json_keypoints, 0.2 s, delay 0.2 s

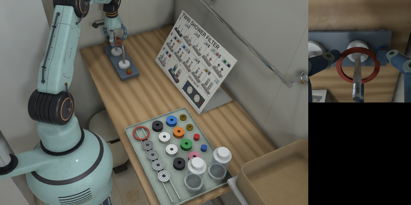R 491 -335 958, 0 0 -100, 92 -40 0, 69, tips 0 -44 146, 34 20 146, -38 21 147. Base. Camera -811 -107 1950, 63 -22 -75, -32 -95 1
{"arm": {"points": [490.9, -335.1, 1077.6, 450.8, -317.0, 957.5, 532.0, -352.5, 957.7], "thumb": [0.0, -43.6, 146.1], "index": [34.0, 19.8, 146.4], "middle": [-38.4, 21.3, 146.6]}, "base": [0.0, 0.0, 0.000]}

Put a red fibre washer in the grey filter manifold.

{"arm": {"points": [490.5, -335.1, 1038.3, 457.3, -319.9, 918.2, 525.2, -349.7, 918.5], "thumb": [0.0, -38.3, 145.6], "index": [28.7, 15.4, 145.4], "middle": [-32.1, 15.9, 145.6]}, "base": [-0.1, 0.0, 0.000]}
